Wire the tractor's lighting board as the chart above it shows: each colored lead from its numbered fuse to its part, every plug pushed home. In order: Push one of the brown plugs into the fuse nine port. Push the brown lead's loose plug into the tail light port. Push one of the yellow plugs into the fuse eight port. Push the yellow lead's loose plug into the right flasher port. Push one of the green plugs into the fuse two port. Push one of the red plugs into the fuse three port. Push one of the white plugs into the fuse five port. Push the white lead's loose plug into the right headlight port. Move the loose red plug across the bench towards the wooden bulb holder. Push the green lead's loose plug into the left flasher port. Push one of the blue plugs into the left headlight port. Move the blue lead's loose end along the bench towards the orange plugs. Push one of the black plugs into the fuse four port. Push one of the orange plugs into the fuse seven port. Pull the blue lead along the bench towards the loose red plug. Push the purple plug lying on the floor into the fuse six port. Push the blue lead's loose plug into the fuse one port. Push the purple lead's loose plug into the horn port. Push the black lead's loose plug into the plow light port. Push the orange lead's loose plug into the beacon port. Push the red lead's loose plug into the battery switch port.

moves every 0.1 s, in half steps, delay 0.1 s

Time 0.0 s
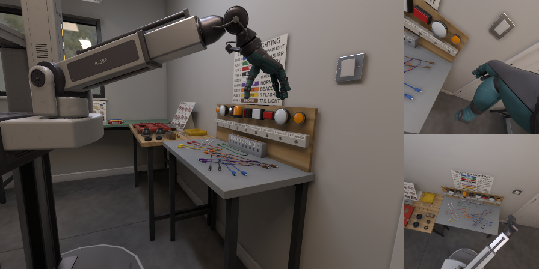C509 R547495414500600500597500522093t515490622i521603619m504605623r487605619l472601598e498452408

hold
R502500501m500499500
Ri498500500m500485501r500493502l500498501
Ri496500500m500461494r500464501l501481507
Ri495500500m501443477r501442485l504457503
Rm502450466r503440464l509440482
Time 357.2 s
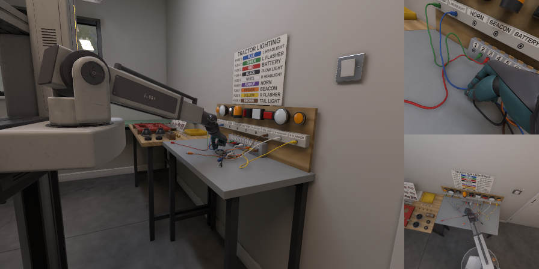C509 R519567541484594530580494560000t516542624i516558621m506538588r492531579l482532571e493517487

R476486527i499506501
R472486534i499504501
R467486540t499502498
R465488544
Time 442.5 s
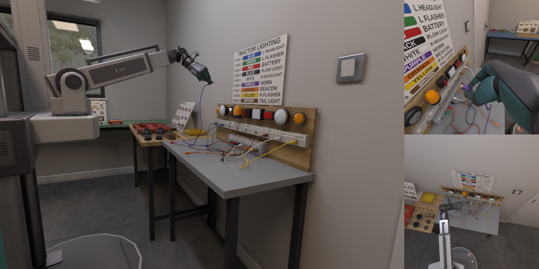C509 R510476541555578530543504410000t518539622i516559622m507533570r492529564l483530557e449445536

R566578461502500501500t501519492i503482494
R574578474502500501500t501518492
R576578485503500502500t504517493
R578578496t505516493i499484494
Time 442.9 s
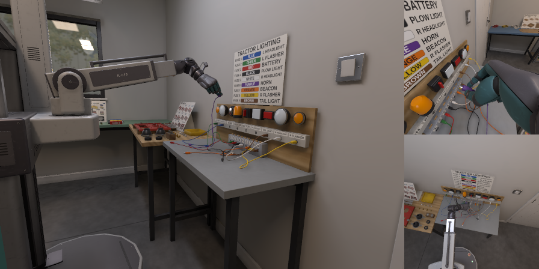C509 R524493534555578531543506410000t516539622i518560622m507533570r492529564l483530557e460459528

R578578503502502501500i501485495
R575582508t503516494
R568586508503500499500t502521490i504479493
R546594500t503531483i506469486m500500501
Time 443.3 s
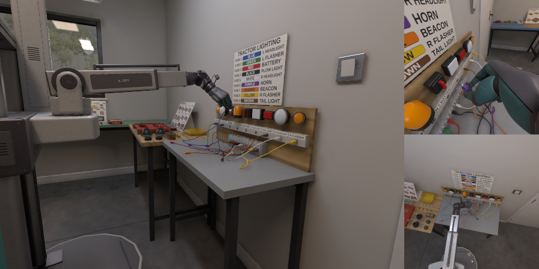C509 R540510534554578532543507410000t519538622i517560622m507533570r492529564l483530557e475472529

R525602493503500502500t503532482i504467484
R507608486503500502500t504528486i500470487m500499500
R497608483t505524488i503476490m500500499
R494608484503500499500t504522490i504480493
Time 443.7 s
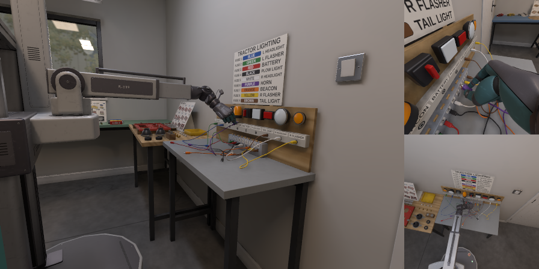C509 R544535532554577534543510410000t519538623i516559622m507532570r492529564l483530557e481495527

R497608486t502518492i503484495
R516598494503500502500t500516493i500485495
R535584505t500515494
R546560515t502514495i500486496
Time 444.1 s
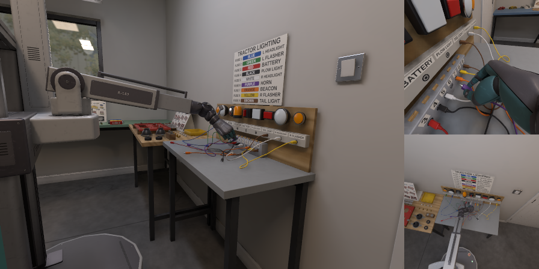C509 R547556531554576536543512410000t519538622i517560622m507533570r492529564l483530557e484512525

R545538519502500501500
R536520515t502515494i502486496
R523512509t500512495i501491497
R511506505t498510496i500494498
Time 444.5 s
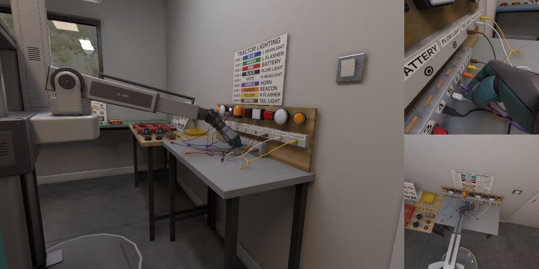C509 R554562534553576536543513410000t520537623i516559622m507533570r492529564l483530557e491517528

Rt496506498i500497500m500500502r500501500l501500502
Rt497507497i501492498m500500504r500501501l501501503
Rt498512495i502485496
Rt501514494i503482495m500500501r499500499l501500501
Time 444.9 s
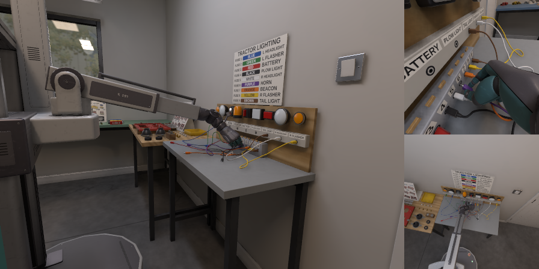C509 R555562535553576536543513410000t517539622i516562622m507533572r492530565l483531558e492517529

Ri503484495m500500498r499500498l501500499
Rt500513495i502486496r499499497
Rt500512496i501488497m500500498
Rt500511496i501490497
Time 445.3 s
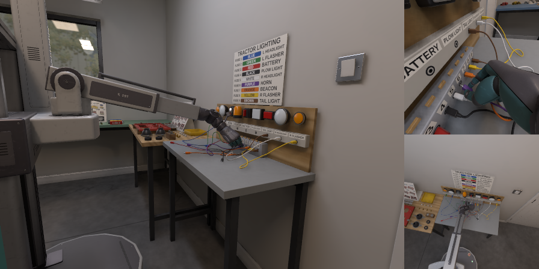C509 R555562534553576536543513410000t517538622i516560622m507533571r492529564l483531557e492517529

Rm500500499
Rt500509497i501491498
Rt500510496i501489497
R500502500t501513494i503484495
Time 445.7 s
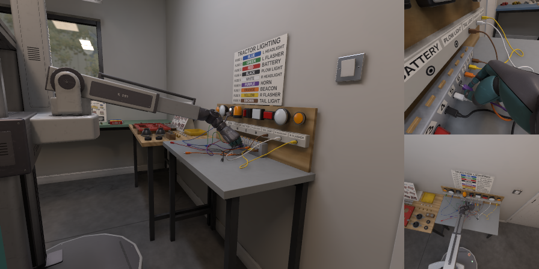C509 R555562535553576536543513410000t517539622i516561622m507533570r492529564l483531557e492517529

R502508497t500512495i502485496
R505512493i502486496
R504514491t500513495
R505514489t501512495i502487496
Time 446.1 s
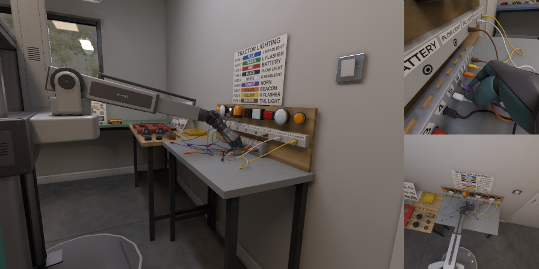C509 R555564534553576536543513410000t517539622i516560622m507533570r492529564l483531557e493519528

Rt501511496i502488497
R502502497i502489497
Rt500512496i502487497
Ri501489497
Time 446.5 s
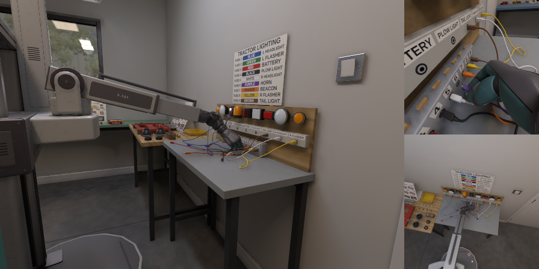C509 R556565533553576536543513410000t517537623i516559622m507533570r492529564l483531557e493520527

Rt500511496i501491498
Rt500509497i501495499
R504500501t500508497m500500501l501500501
R507500500i500496499m500500503r500501500l501500502
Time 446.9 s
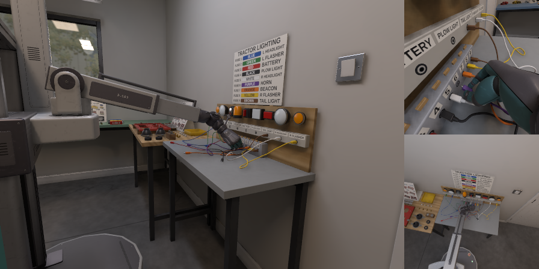C509 R556565533553576536543513410000t517537623i516559622m507533570r492529564l483531557e493520527

R509500501m500500504r500501501l501500503
R510500502t499509497i501494499r500501502l501500504
R510500502t499510497m500501502
R508500503t499511496i501492498
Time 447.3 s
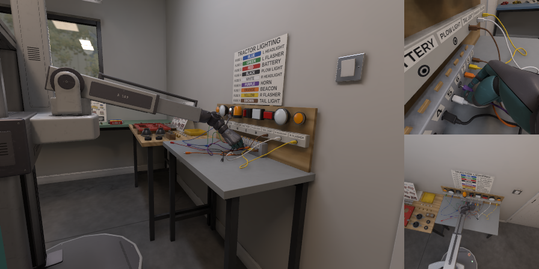C509 R557565533553577536543513410000t515537623i516560622m507533574r492530567l483531560e495520528

Rt501512496i501491498m500500499r499500498l501500500
Rt502513495i502489497m500499497r499500496l501500498
R504502501t503515494i502487496
Rt503516494i502485496m500500497r500499497
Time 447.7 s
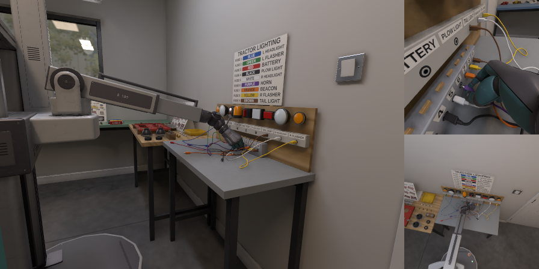C509 R558565533553577536543513410000t514539622i516560622m507532572r492530565l483530558e495520528

Rt504519492i503481494l501500499
Rt504523489i504477492
R498500499i504478492
R492502497t503519492i503482494m500500499r500500498
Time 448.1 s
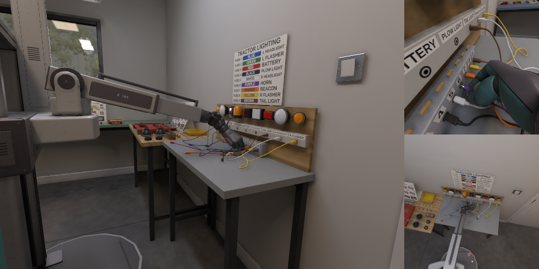C509 R558565533553576536543513410000t514539622i516560622m507533571r492529564l483530557e495520528

R492502497t502511496i501490497
R495502497t502509497i501492498
R501502496t502510497i501490498m500500501r499500500l501501501
R504500498t503513495i502487497
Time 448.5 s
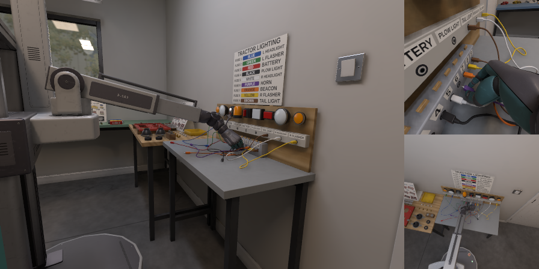C509 R557565532553576536543513410000t514539622i516561622m507533570r492529564l483530557e494520527

R507500500i502486496r499500499
R509500504t503513495i502489497m500500499
R509500504t502511496i501490498
R508500503
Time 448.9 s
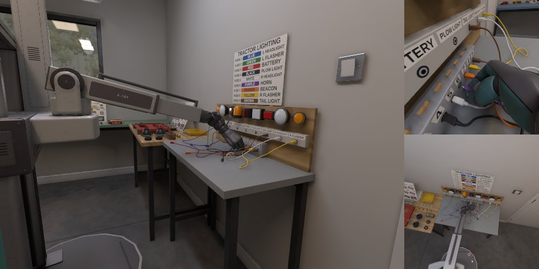C509 R558565533553577536543513410000t514539622i516561622m507533570r492529564l483531557e495520527

Rt503513495i502487497r500500499
Rt503514494i502487496
Rt504515494i502486496l501500500
Rt504515494i503485496
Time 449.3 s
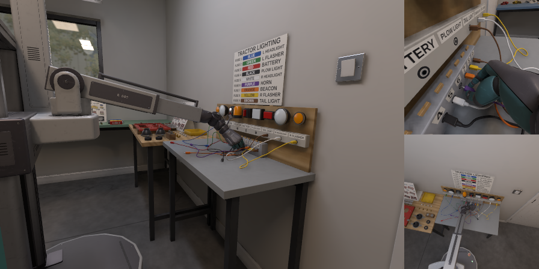C509 R558565533553577536542513410000t513539622i516561622m507533570r492529564l483531557e496520527

Rt505520491i504479493
Rt505523489i504476491
R500502500t505521490i502478492
R494502498t505519492i500480493
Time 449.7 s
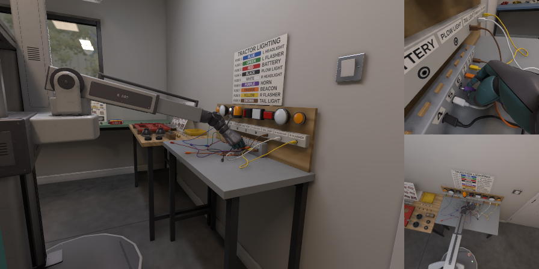C509 R558565533553576536543513410000t511540622i518560622m507533570r492529564l483531557e496520527

R492500497t505514495i500486496
R496496499t505510497i502490498
Rt505510497
R503498502t504510497i501493498m500500501l501500501
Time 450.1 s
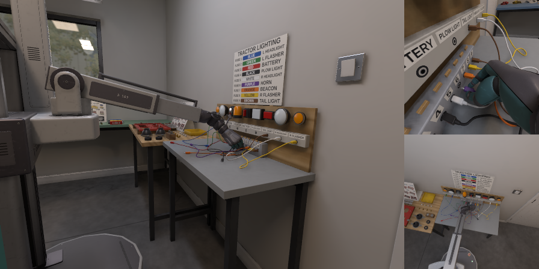C509 R557565533553576536543513410000t512538623i517559622m507533570r492529564l483531557e495520527

R508498503t503509497i500494498m500500502r499501500l501500502
R509500504t503508497i500495499m500500504r499501502l501500504
R508500503m500500505r500501503l501500504
R508500503r500500503l501500504
